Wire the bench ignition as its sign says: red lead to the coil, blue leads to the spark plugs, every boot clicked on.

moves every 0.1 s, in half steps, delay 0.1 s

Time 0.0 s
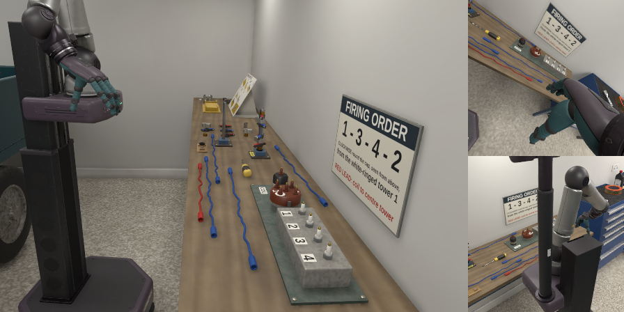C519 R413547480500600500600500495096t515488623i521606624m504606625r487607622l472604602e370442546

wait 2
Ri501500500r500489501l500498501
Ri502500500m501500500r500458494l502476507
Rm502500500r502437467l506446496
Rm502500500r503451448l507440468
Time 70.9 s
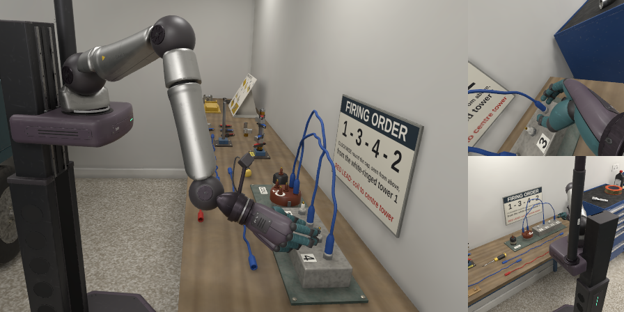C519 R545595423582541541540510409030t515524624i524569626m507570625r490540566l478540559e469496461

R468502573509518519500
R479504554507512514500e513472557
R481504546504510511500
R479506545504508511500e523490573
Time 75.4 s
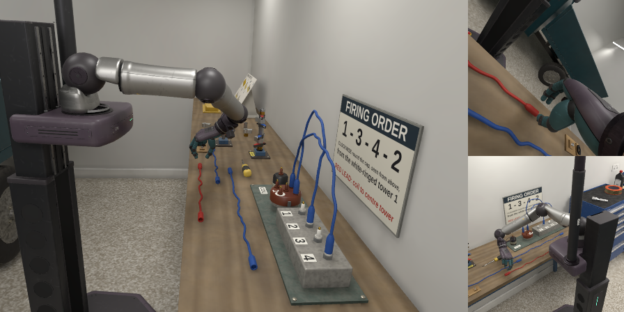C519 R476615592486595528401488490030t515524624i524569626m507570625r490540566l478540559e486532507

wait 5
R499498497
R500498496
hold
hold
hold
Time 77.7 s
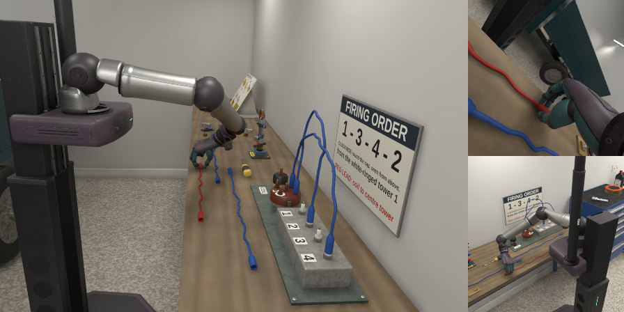C519 R474626591486595528401488491014t515530625i524560626m507558626r490540566l478540559e485539508

Rt502521494i498488497m499494496r500500497l501500498
Rt503532487i497485494m499489493
Rt504532486i497484493m499488493r500500497l501500497
R496500498t504532486i497483493m499487493r500500497
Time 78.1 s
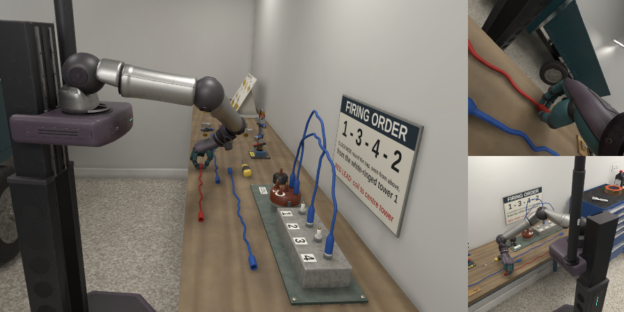C519 R475626591486595528401488492010t514533624i523558626m506557624r490540563l479540557e485539508

Rt503524491i498486495m499491496r500500497l501500498
R496496498t503525490r500500497l500500498
R496476498496502494500t504528488i497485494m499489495r500500497l500500498
R496452500491504487500t504531486i496483493m500487494l500500498
R496430500484508477500t503524491i497487495m500491496r500501497l500501498
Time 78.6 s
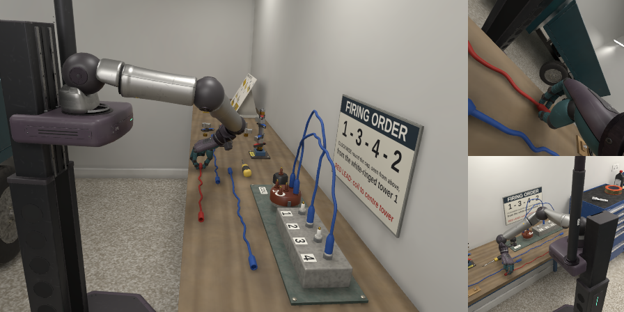C519 R474625591488595527401490492009t514533624i524558626m505557625r490540559l479540554e486536508

R494426499481510471500t503522492m500492496l500501498
R498430499478510467500l500501498
R504436495474508466500r500501499
R517446488471506467500
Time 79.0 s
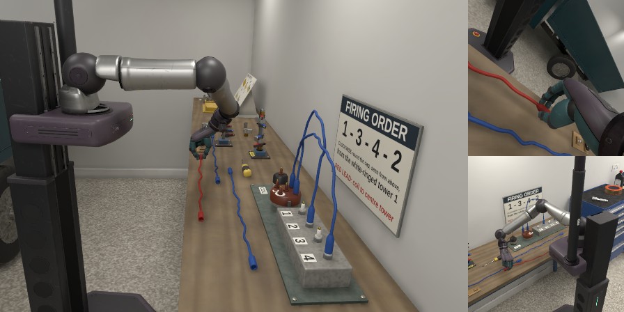C519 R475613591506599516400506498010t515532624i524558626m506557625r490541557l478541551e485518510

R528456478467504467500
R540468470464500468500r499501499l500501500
R549474466464498468500
R554480466463496470500
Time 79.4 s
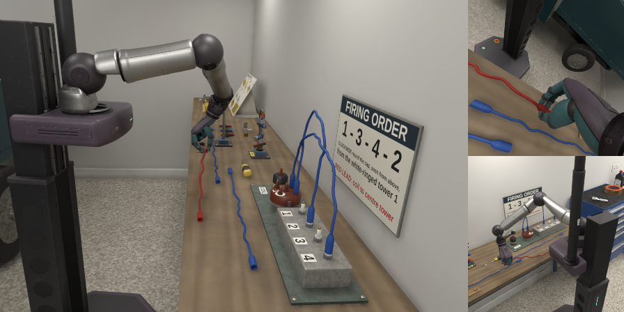C519 R481606586525597497403525496010t515532624i524558626m506557625r490542556l478542551e482506518

R555482464463496470500
R553482463462496469500t503524491m499491496r500501500
R555482462462496469500t502523492m499492497
R555482462462496469500t503526490i497486495m499491496
